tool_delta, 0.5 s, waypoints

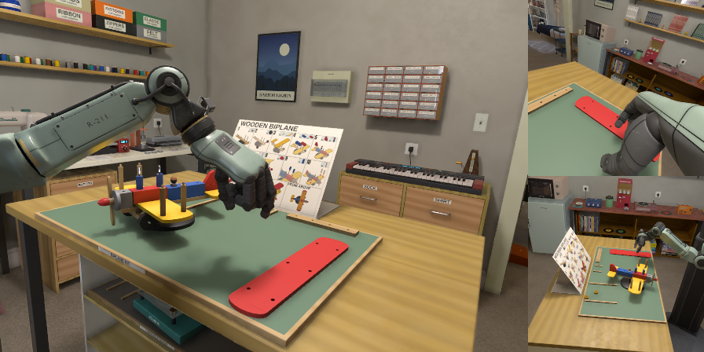R -23 205 632, 11 94 31, 91 3 -42, 37, tips 20 18 148, 20 95 150, 8 53 89, -14 48 79. Base. Camera 332, 1 22 98, 100 -5 0

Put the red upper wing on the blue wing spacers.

R498610557487517518501t500500500i500500499m500500499r500500500 B500500500
